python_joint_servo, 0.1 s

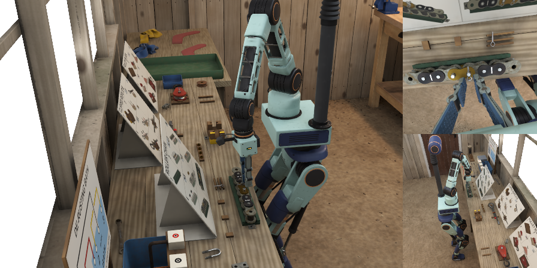R joints -47 26 10 118 -2 38 49, 247 345 77, -7 0 -100, 16 -99 -1, 21. Torso joints 377. Base. Camera 523 1754 1007, -7 -88 -46, -99 10 -3
arm.servo_j([-0.822, 0.455, 0.174, 2.068, -0.033, 0.668, 0.850])
arm.gripper.move(0.021)
torso.move(0.377)
base.move(0.000, 0.000, 0.000)

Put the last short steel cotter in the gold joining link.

arm.servo_j([-0.805, 0.411, 0.179, 2.062, -0.024, 0.719, 0.833])
